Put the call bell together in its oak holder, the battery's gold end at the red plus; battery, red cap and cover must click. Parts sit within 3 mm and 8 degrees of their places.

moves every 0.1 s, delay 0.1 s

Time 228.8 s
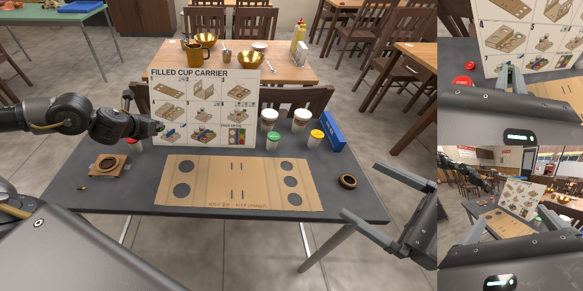C546 R564579300432507573569472566110e645596200 L442614385526559576595500467011e364555312 E527546

L445512484495490502500
L445514483495489501500
L445515482495489501500
L446518481495489501500e492479476
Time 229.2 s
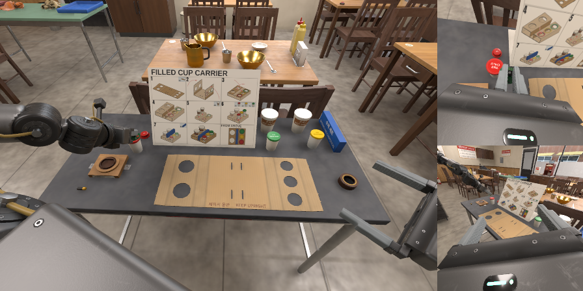C546 R564579300432507573569472566110e644596200 L423619379516564575598500479011e359545303 E527546

L450521481495489501500e494484481
L455527481495491501500
L461531483496493501500
L471531487498495500500
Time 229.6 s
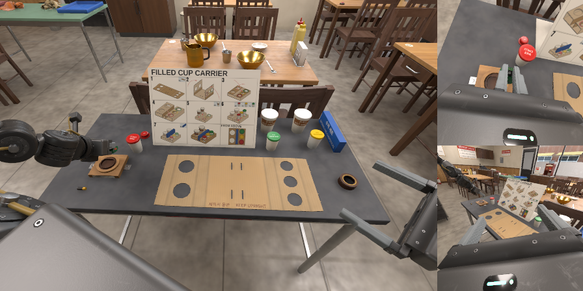C546 R564579300432507573569472566110e644596200 L402630371504570571600500494011e357537295 E527546

L481527491499497500500
L490519495
L496510498
L500504499
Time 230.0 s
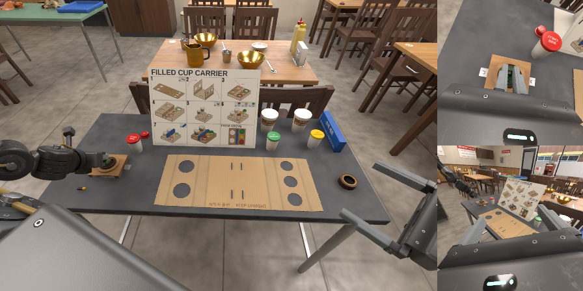C546 R564579300433507573569472566110e645596200 L396638368503570571600500496011e357540297 E527546

hold
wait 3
L501499501
hold
L501500500
